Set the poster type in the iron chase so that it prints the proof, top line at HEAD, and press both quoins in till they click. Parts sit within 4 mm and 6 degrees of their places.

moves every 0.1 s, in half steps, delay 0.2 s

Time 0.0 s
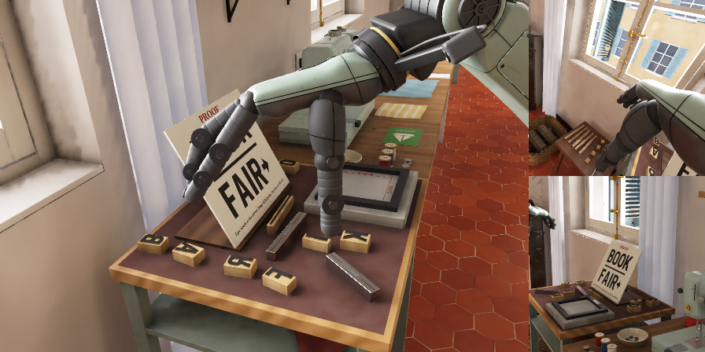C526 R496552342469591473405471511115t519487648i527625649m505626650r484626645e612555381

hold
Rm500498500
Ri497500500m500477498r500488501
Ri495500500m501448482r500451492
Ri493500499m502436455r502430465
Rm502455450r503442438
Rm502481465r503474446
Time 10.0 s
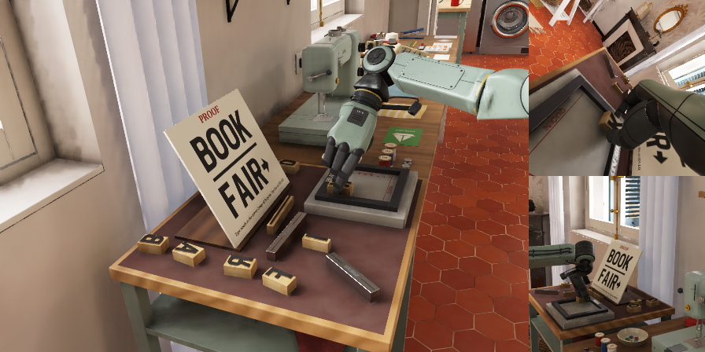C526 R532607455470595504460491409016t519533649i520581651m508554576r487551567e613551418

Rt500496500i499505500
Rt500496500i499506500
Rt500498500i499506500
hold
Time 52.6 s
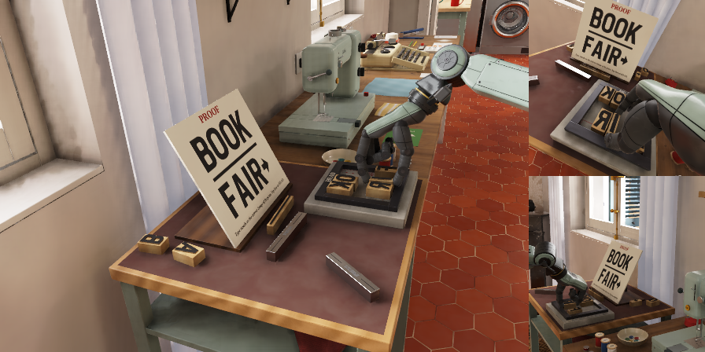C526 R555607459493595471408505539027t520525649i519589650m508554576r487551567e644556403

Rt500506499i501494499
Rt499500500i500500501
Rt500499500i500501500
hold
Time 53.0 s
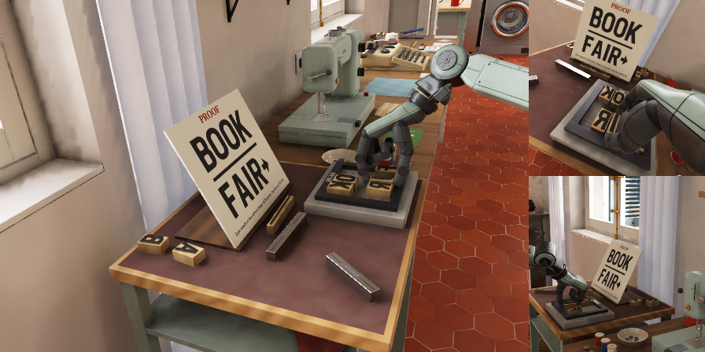C526 R555607459493595471408505539028t520525649i519589650m508554576r487551567e643556403

Rt500498500i500500499
hold
Rt499494500i500504500m500500501r500500501
Rt499492500i500505500m500499506r500498506
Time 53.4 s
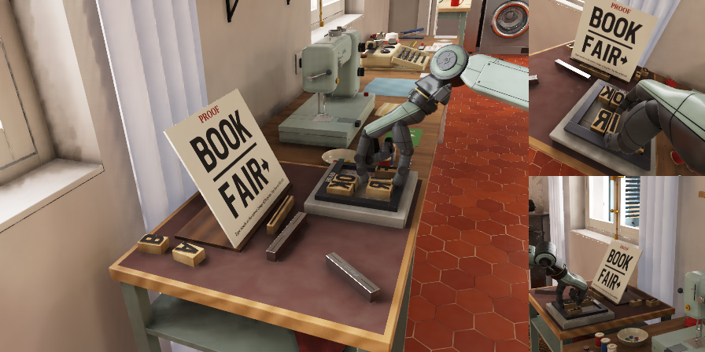C526 R555607459493595471408505539030t521524648i519591650m508554576r487551567e643556403

Rt498491500m500498509
Rt498492500i500501500m500498509r500499506
R504494499i500499500m500500507r500499506
R502478499r500499506
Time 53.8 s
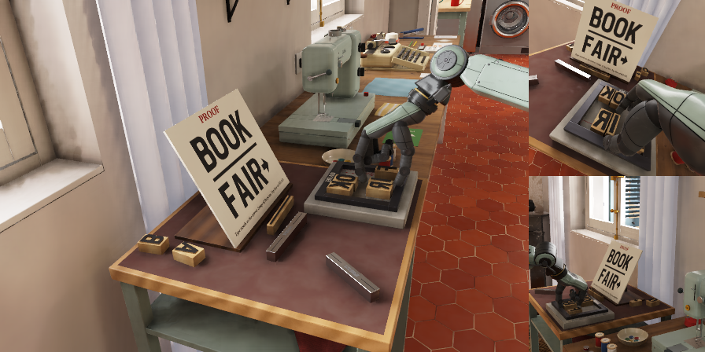C526 R555607459493595471408505539036t520519648i519596650m508553582r487550572e643556403

R500464500t500501500
R500460500t500503500m500500501
R500472500t501504500m500500501
R500488500
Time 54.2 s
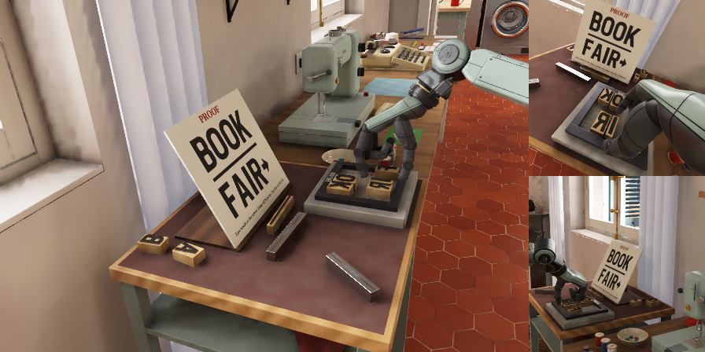C526 R555603459493595471408505539041t519514648i519595650m508553588r487548579e644556403

hold
hold
B501500500
B508500499
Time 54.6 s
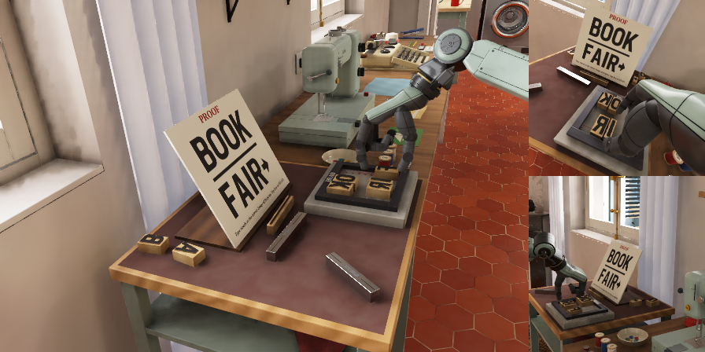C526 R555599459493595471408505539037t519517648i519595650m508553589r487548579e643556403

B520500496
B533500494
B543500492
B548500490
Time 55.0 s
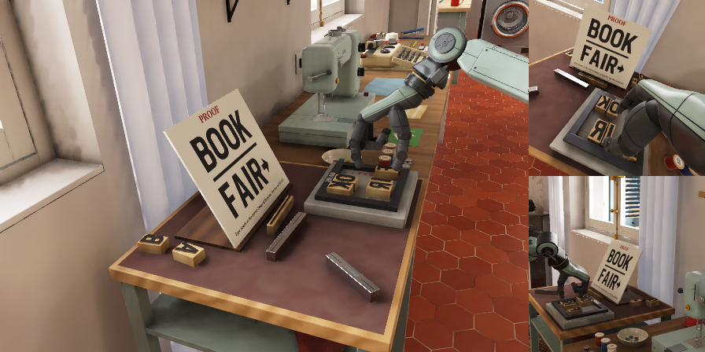C526 R550598461492595471408504539037t519517648i519595650m508553589r487548579e639556404

B549499490
B546499491
B538500494
B526500497
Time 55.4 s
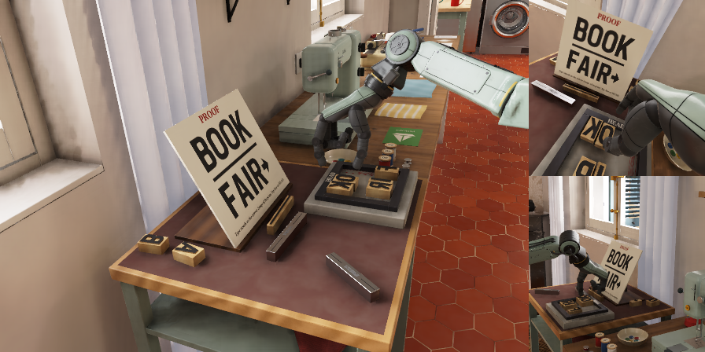C526 R531599468492595471409505542037t520517648i519595650m508553589r487548579e620556408

B512500497
hold
hold
hold
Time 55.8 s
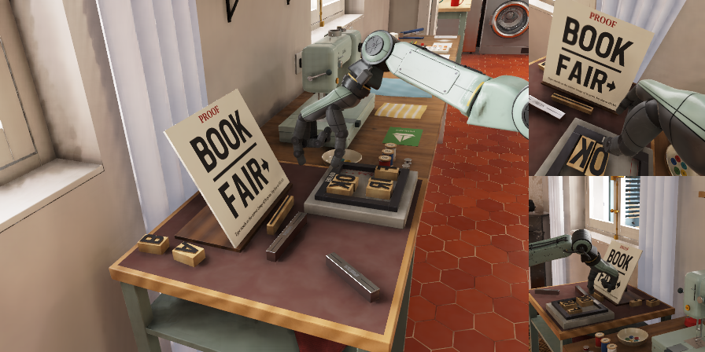C526 R522599471492595471410506543037t520517648i519595650m508553589r487548579e608556411

hold
hold
hold
hold
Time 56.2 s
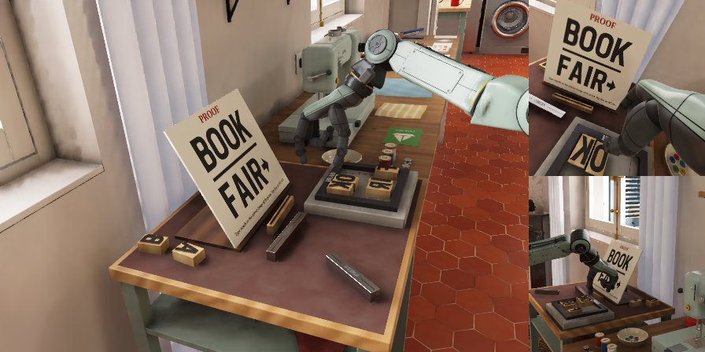C526 R523599471492595471410505543037t520517648i519595650m508553589r487548579e608556410

R498502514508500503500
R493508527520502506500
R491510533534502511500
R491510533546504514500
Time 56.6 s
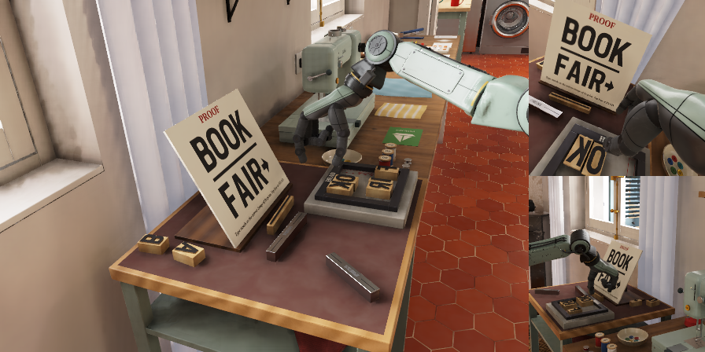C526 R522599473490596475410502543037t520517648i519595650m508553589r487548579e608556410

R493510534551504516500
R493512534553504516500
R479516547542502514500
R460518562523500507500
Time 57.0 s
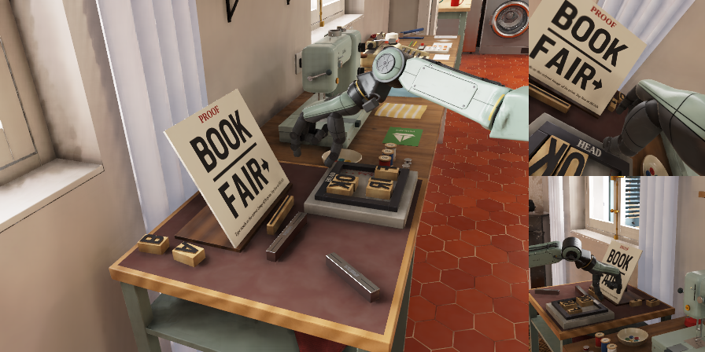C526 R520602482479597509412477542037t520517648i519595650m508553589r487548579e613558403

R440514556503498501500
R423506533483496497500
R426500516466496493500
R441498511456494489500
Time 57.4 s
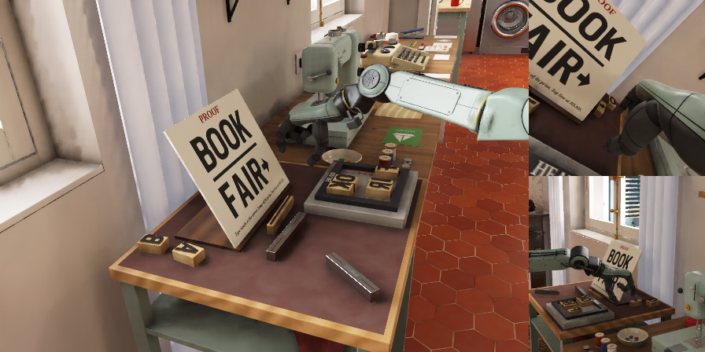C526 R509605494475595519413470538037t520517648i519595650m508553589r487548579e609557408

R453498508452494486500
R458498510457494487500
R462502508467496491500
R474504505480498496500
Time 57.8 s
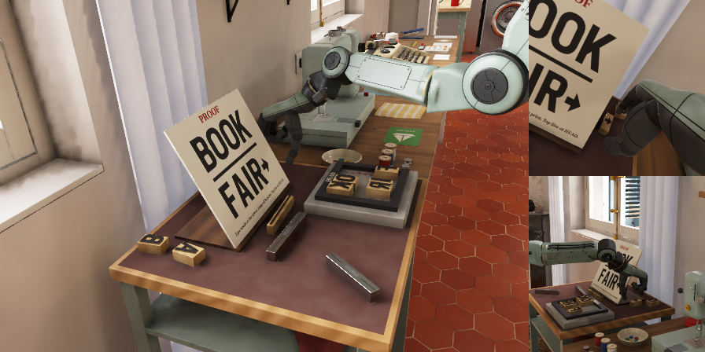C526 R497605494484598486409491541037t520517648i519595650m508553589r487548579e593549427

R487506499492500497500
R495504498497500499500
R499502498
hold
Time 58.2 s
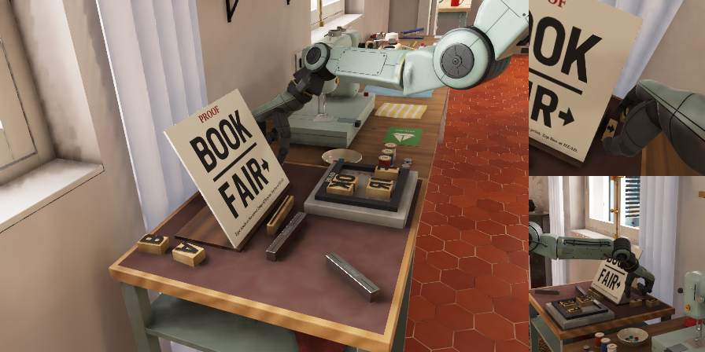C526 R492606494489596473409501540037t520517648i519595650m508553589r487548579e584540437

hold
hold
R500508500503502501500
R500518500
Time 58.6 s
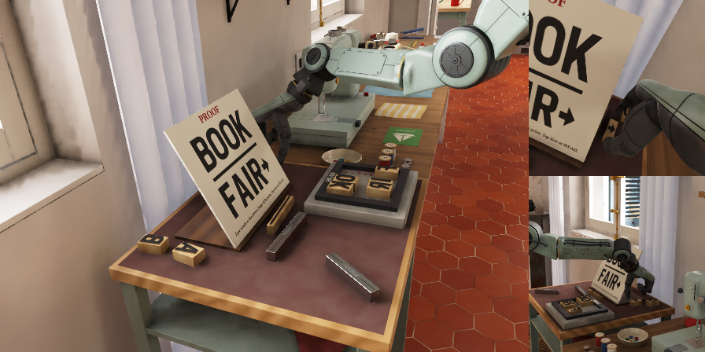C526 R492607494488595473408500540037t520517648i519595650m508553589r487548579e583540438

R500524500
R499524503500502500500
R499520503
R500514500
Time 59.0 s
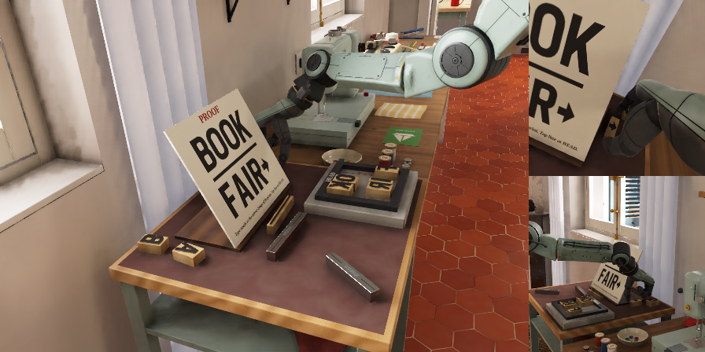C526 R492611494488596474409500541037t520517648i519595650m508553589r487548579e583540437

R500508500
R502506499
R500502500
hold
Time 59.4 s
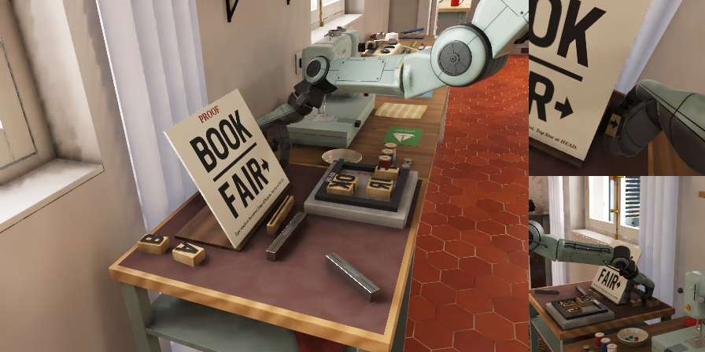C526 R491614495488596474409500542037t520517648i519595650m508553589r487548579e583540438

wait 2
Rt500503500i500497500
Rt500504500i500495500
hold
Rt500504500i500496500
Ri500496500
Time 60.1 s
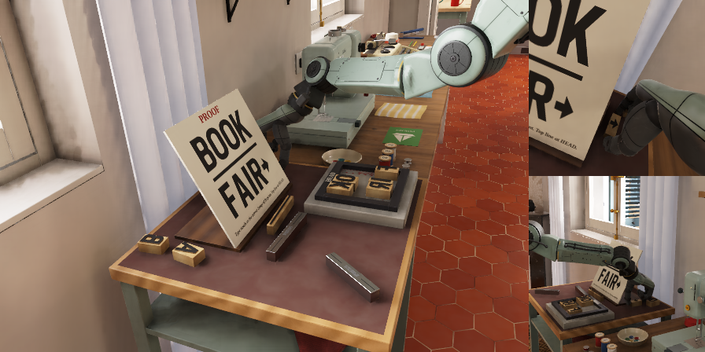C526 R491614495488596474409500542034t519520648i519592650m508553589r487548579e583539438

Rt500503500i500496500
Rt500501500i500499500
Rt501506499i501495499m500500498r500500498
Rt501511499i502490499m500500496r500500496
Rt501512498i502488498
R500490500t501512498i501487498m500500496r500500496
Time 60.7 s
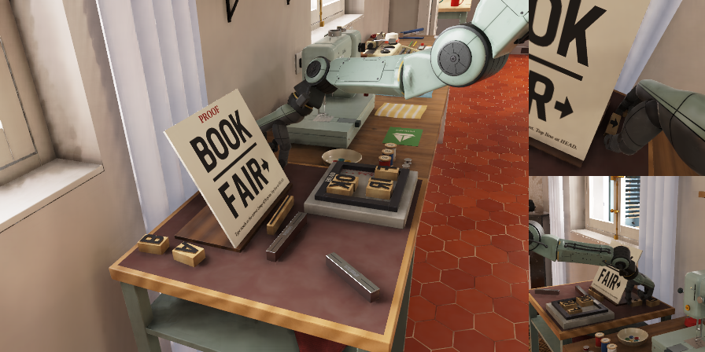C526 R491614495488596474409500542029t519523648i520589650m508553589r487548579e583540438

R500472500t501512498m500500496r500500497
R504464500504506500500m500500496r500500497
R510466502513520501500m500500496r500501497
R517472503518530501500
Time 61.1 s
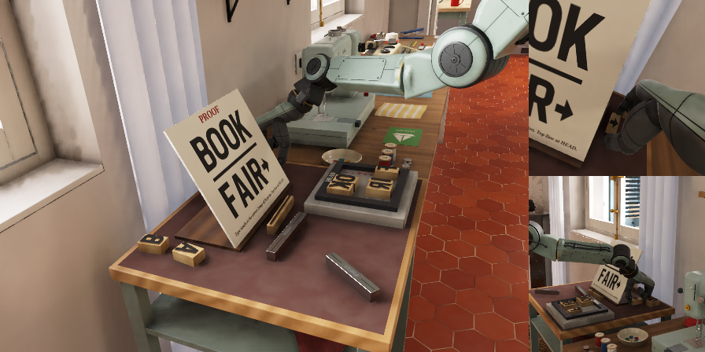C526 R491611495488596474409500542027t520524648i520588650m508553583r487549574e583540438

R522482505524540505500m500500496r500501497
R526492508529546507500
R527498507523546507500m500501497r500501497
R524498509517544508500
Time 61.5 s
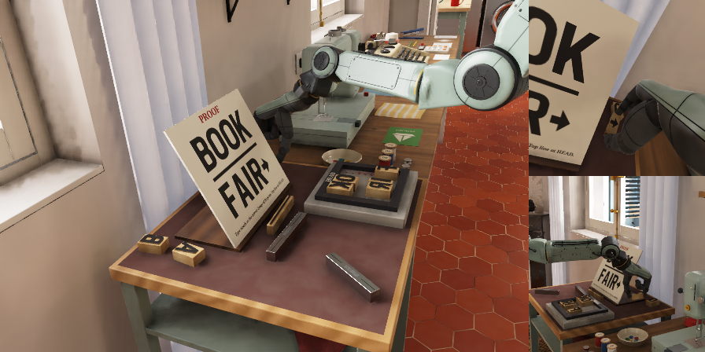C526 R495605497482598490421491560027t520524648i519588650m508553579r487550570e591548426

R522500510510544507500
R523500507502544505500r500501499
R524500509498546505500
R525502506494548507500
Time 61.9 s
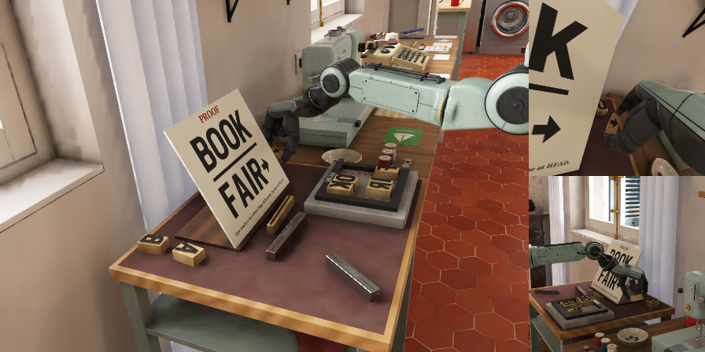C526 R500604500477597510446479581028t520524648i519588650m508554576r487551568e598553415

R526500504494552507500
R528500498493556508500
R531500495491558509500
R534500493488560508500
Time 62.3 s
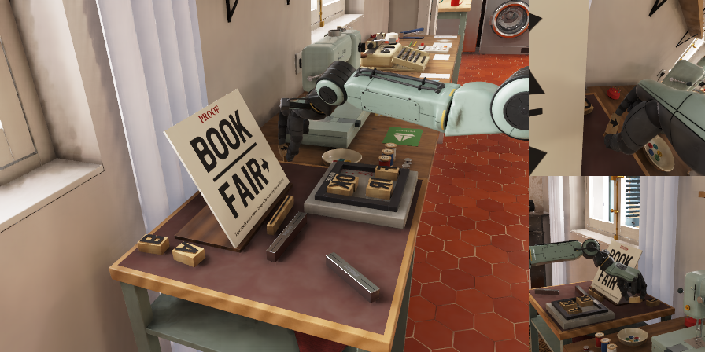C526 R506604501476596515480480596028t520524648i519588650m508554576r487551567e598554412

R537502490484560507500
R538502487482558508500
R535504486485550507500
R527504488489538505500
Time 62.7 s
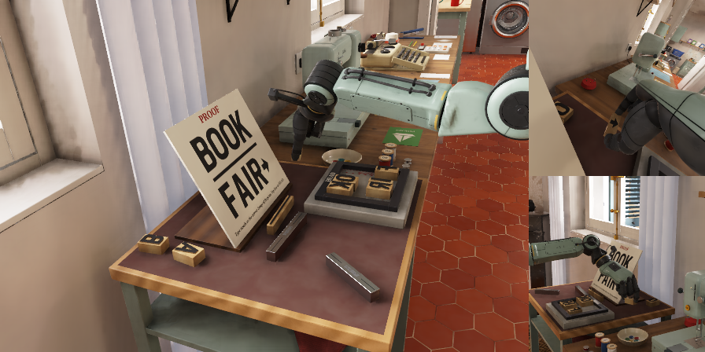C526 R513604500476596516525490596028t520524648i519588650m508554576r487551567e595553412

R516508493495524502500
R507510497498514501500
R504508498
R502504499
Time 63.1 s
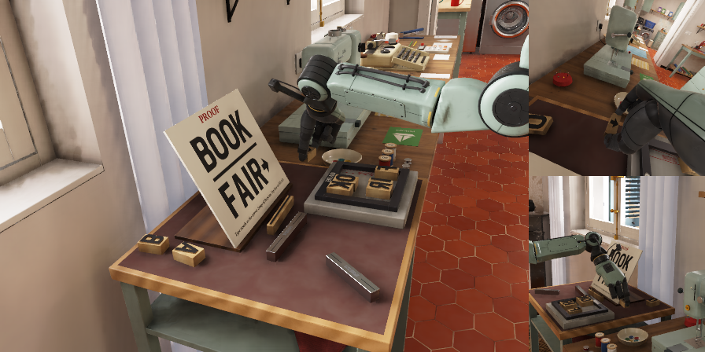C526 R519605498475596516553499585028t520524648i519588650m508554576r487551567e592552412

hold
hold
hold
R501506497
R501512497498500501500
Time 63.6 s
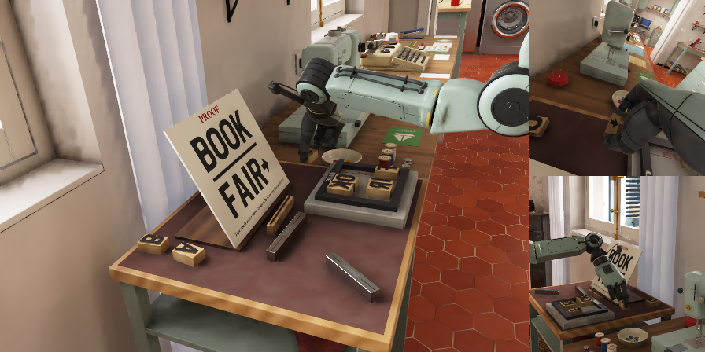C526 R520606498476596517555499584028t520524648i519588650m508554576r487551567e592552413

R501518497
R501520497
R502522499t500512498
R500518500
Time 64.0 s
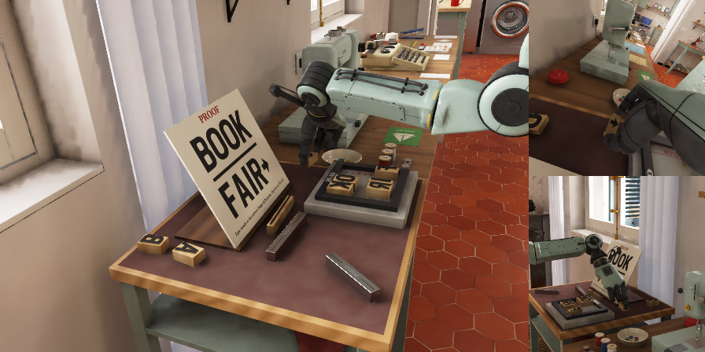C526 R520608497476596516555500584028t520524648i519588650m508554576r487551567e592552413

R500514500
R500510500
R500508500
R500506500
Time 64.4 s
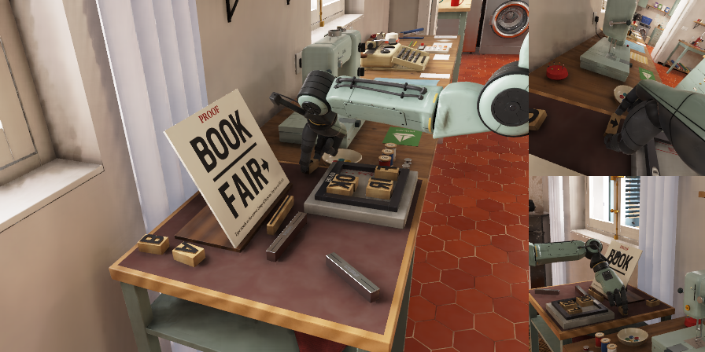C526 R520613497476596516555500584028t519524648i519588650m508554576r487551567e592552413

hold
hold
Rt500506499i501494499
Rt500499500i500499500
Ri500501500
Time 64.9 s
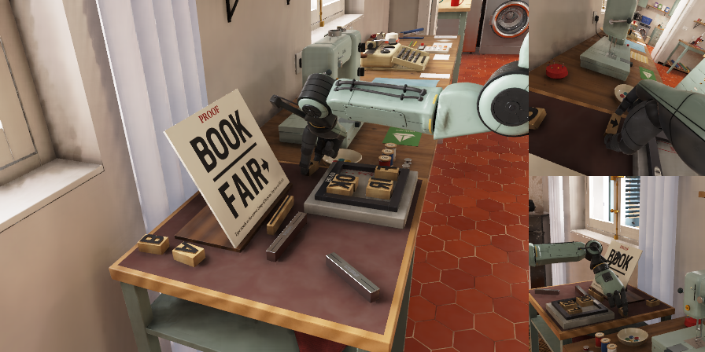C526 R520614497476596516555500584029t519523648i519588650m508554576r487551567e592552413

hold
Rt500499500i500501500
Ri500501500
Rt500495500i500505500
Rt500496500i500504500
Rm500499504r500499504
Rm500498508r500498506
R500490500i500501500m500498509r500499506
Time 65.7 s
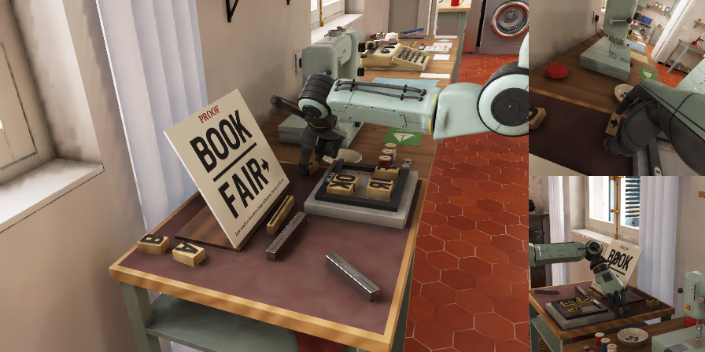C526 R520614497476596516555500584036t519518648i519594650m508554576r487551567e592552413

R500472500502498499500m500500507r500499507
R500468500505484498500m500501505r500499506
R500476500508462494500m500501504r500499505
R502486499514446492500
